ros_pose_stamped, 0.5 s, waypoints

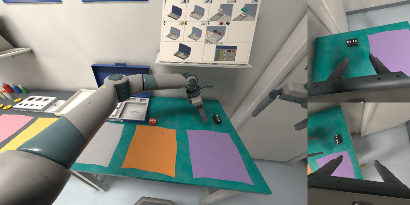R 479 -472 209, 15 -7 -99, -42 -91 0, 128. L 615 -255 75, -4 -54 -84, -100 4 2, 82. Base. Head 6 40. Camera 140 6 547, 76 8 -65, 11 -99 0
right_pose: {position: {x: 0.4788, y: -0.4718, z: 0.2090}, orientation: {x: 0.973, y: -0.216, z: 0.082, w: 0.020}}
right_gripper: {position: 0.1280}
left_pose: {position: {x: 0.6150, y: -0.2547, z: 0.0753}, orientation: {x: 0.666, y: -0.691, z: 0.188, w: 0.207}}
left_gripper: {position: 0.0822}
base: {forward: 0.0000, left: 0.0000, turn_left: 0.000}
head: {pan: 0.106, tilt: 0.699}

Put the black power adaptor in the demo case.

right_pose: {position: {x: 0.4786, y: -0.4720, z: 0.2088}, orientation: {x: 0.973, y: -0.216, z: 0.082, w: 0.020}}
left_pose: {position: {x: 0.6369, y: -0.3504, z: 0.0664}, orientation: {x: 0.666, y: -0.691, z: 0.193, w: 0.204}}
base: {forward: 0.0001, left: 0.0001, turn_left: 0.000}
head: {pan: 0.105, tilt: 0.697}
